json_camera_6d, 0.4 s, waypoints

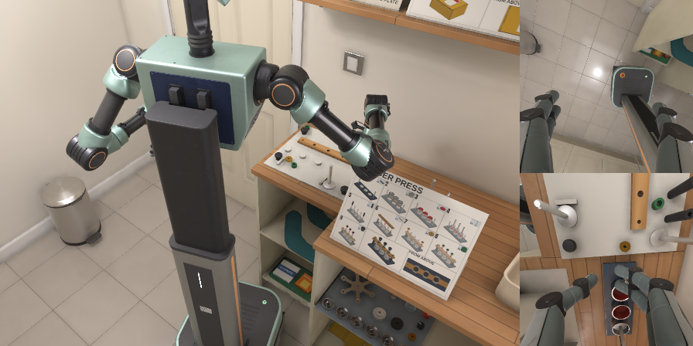R 409 -62 1640, 6 73 68, 61 -56 55, 23, tips 0 -21 146, 12 20 147, -12 19 147. L -355 -70 1718, 3 75 66, 95 20 -26, 126, tips 0 75 145, 12 -74 147, -12 -74 147. Base. Camera 1203, -3 -75 -66
{"right": {"position": [0.409, -0.062, 1.640], "rotation": [-0.787, -0.385, 0.482, 0.614, -0.562, 0.554], "gripper": 0.023, "thumb": [0.000, -0.021, 0.146], "index": [0.012, 0.020, 0.147], "middle": [-0.012, 0.019, 0.147]}, "left": {"position": [-0.355, -0.070, 1.718], "rotation": [0.324, -0.636, 0.700, 0.946, 0.195, -0.260], "gripper": 0.126, "thumb": [0.000, 0.075, 0.145], "index": [0.012, -0.074, 0.147], "middle": [-0.012, -0.074, 0.147]}, "base": [0.000, 0.000, 0.000]}

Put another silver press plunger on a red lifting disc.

{"right": {"position": [0.268, -0.048, 1.641], "rotation": [-0.787, -0.390, 0.478, 0.616, -0.537, 0.576], "gripper": 0.023, "thumb": [0.000, -0.021, 0.146], "index": [0.012, 0.020, 0.147], "middle": [-0.012, 0.020, 0.147]}, "left": {"position": [-0.356, -0.070, 1.718], "rotation": [0.324, -0.635, 0.701, 0.946, 0.195, -0.260], "gripper": 0.126, "thumb": [0.000, 0.075, 0.145], "index": [0.012, -0.074, 0.147], "middle": [-0.012, -0.074, 0.147]}, "base": [0.000, 0.000, 0.000]}
